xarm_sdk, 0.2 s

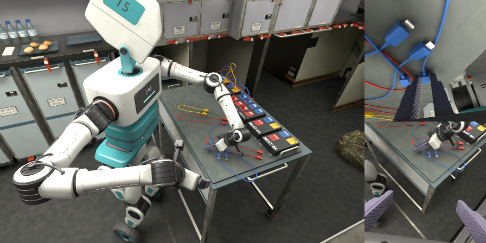R 429 -228 1068, 6 63 -78, 99 -10 0, 128. L 403 152 832, -60 22 -77, -34 -94 0, 20. Base. Camera 583 -691 1728, -29 71 -64, 92 38 1
right.set_servo_cartesian([428.9, -227.7, 1067.9, 180.0, -38.9, 84.2])
right.set_gripper_position(850)
left.set_servo_cartesian([403.2, 151.8, 832.4, -180.0, 39.8, -20.0])
left.set_gripper_position(134)
base.move(0.0, 0.0, 0.0)

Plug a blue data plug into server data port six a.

left.set_servo_cartesian([403.1, 151.8, 832.5, -180.0, 39.8, -19.9])
left.set_gripper_position(0)
